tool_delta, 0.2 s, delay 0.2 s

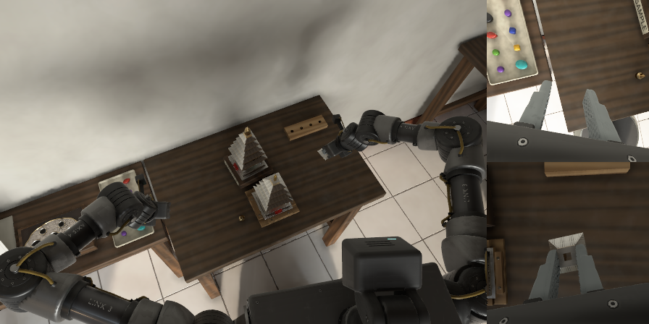R 296 1159 674, -21 92 32, 83 0 55, 21. L -280 1043 396, 1 93 36, 100 0 -4, 40. Base. Camera 2095, -1 88 47, 100 2 0

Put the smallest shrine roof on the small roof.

R523420414498499506479 L500500500 B500500500
